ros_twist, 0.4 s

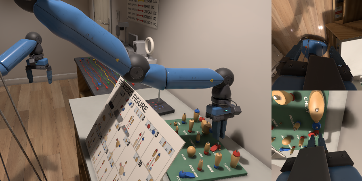R 122 -830 845, -16 -7 -98, 39 -92 0, 14. L 511 13 886, 0 0 -100, 0 -100 0, 94. Base. Camera -553 -503 1325, 91 0 -41, 1 -100 3

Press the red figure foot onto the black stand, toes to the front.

right_twist: {linear: {x: -0.002, y: 0.000, z: -0.048}, angular: {x: 0.00, y: 0.00, z: 0.00}}
right_gripper: {position: 0.014}
left_twist: {linear: {x: 0.000, y: 0.000, z: 0.000}, angular: {x: 0.00, y: 0.00, z: 0.00}}
left_gripper: {position: 0.094}
cmd_vel: {linear: {x: 0.000, y: 0.000}, angular: {z: 0.000}}
